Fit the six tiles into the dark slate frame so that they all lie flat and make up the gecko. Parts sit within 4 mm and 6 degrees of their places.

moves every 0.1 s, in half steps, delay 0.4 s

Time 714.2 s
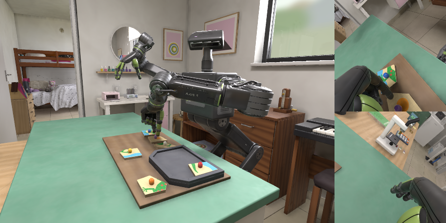C512 R451510499501600501415501448096t515488623i521606624m504606625r487607622l472604602e454490582 L489563430501600500538499407015t515474624i515432625m507457574r490459566l479461559e567524390

L498522499t500495500i500505500
L498518499t500496500i501505500
L500508500t500496500i501505500
L499502502t500496500i501505500
Lt500495500i500506500
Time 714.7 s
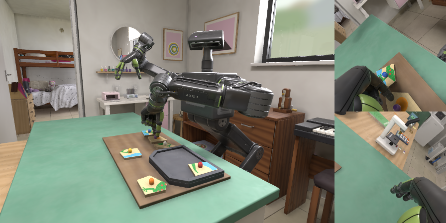C512 R451510499501600501415501448096t515488623i521606624m504606625r487607622l472604602e454490582 L489566429501600500538499407008t515470624i515436625m507457574r490459566l479461559e567525390

Lt500499499i500502499
Lt500494498i500505498m500500498r500500499l500500499
L502500501i501505498m500500497r500500497l500500497
Lt500493498i501506498m500500497
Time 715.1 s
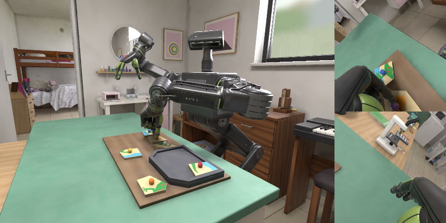C512 R451510499501600501415501448096t515488623i521606624m504606625r487607622l472604602e454490582 L489567429501600500538499407003t515466625i516441626m507457574r490459566l479461559e567526390

L502496501m500500497r500500497
L502484499499498502500m500500497r500500497l500499498
L503470497499494502500m500500497
L507458489500484500500
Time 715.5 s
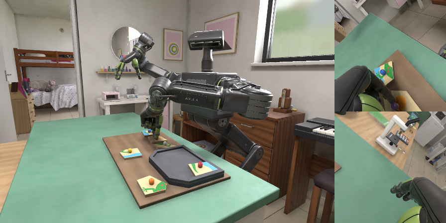C512 R451510499501600501415501448096t515488623i521606624m504606625r487607622l472604602e454490582 L489567429501600500538499407002t515466624i516442625m507456572r490459563l479461557e567526390

L509454480500470500500m500500497r499499498l500499498
L511464466500452500500
L516478453500438500500
L519490445500430500500
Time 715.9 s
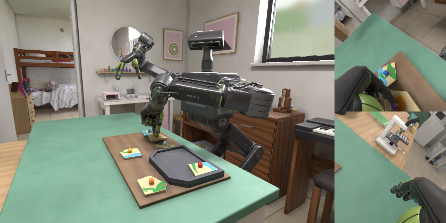C512 R451510499501600501415501448096t515488623i521606624m504606625r487607622l472604602e454490582 L489562428500600500543500410002t515466624i516442625m507456568r491459560l478460555e569524390

L519496445500426500500e570488502
L519498445500426500500e563488504
L519498445500426500500
L519498445500424500500
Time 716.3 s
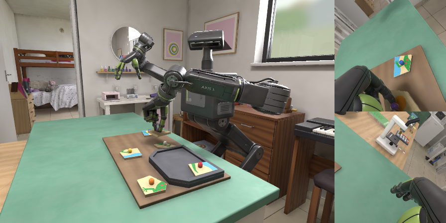C512 R451510499501600501415501448096t515488623i521606624m504606625r487607622l472604602e454490582 L492557418500600500578500437002t515466624i516442625m507456566r490459559l478459553e582521389

L519498445500424500500
L519498445500424500500
L517496444500424500500
L517496444500426500500
